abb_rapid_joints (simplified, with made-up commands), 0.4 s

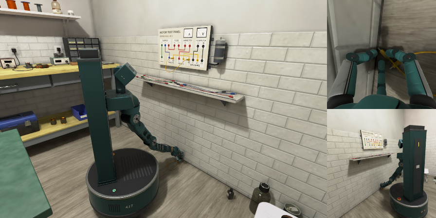R joints -35 28 25 -114 -35 -51, 572 223 34, 54 1 -84, -84 -3 -54, 24, tips 0 -21 153, 18 10 152, -18 10 153. Torso joints 27. Base. Camera -40 -1054 1133, 30 88 -37, 95 -32 1
MoveAbsJ [-35.3,27.7,25.4,-113.7,-35.4,-50.7], v10, fine, tool0;
g_MoveTo 24.2;
Set_thumb [0.0,-20.6,152.6];
Set_index [17.6,10.2,152.4];
Set_middle [-17.6,10.2,152.5];
Set_torso [26.7];
Set_base [0.0,0.0,0.0];

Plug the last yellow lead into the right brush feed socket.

MoveAbsJ [-35.3,27.9,25.2,-113.7,-35.5,-50.6], v50, fine, tool0;
Set_thumb [0.0,-20.7,152.1];
Set_index [17.2,10.5,152.4];
Set_middle [-17.2,10.5,152.6];
Set_torso [6.9];
Set_base [0.1,0.0,0.0];
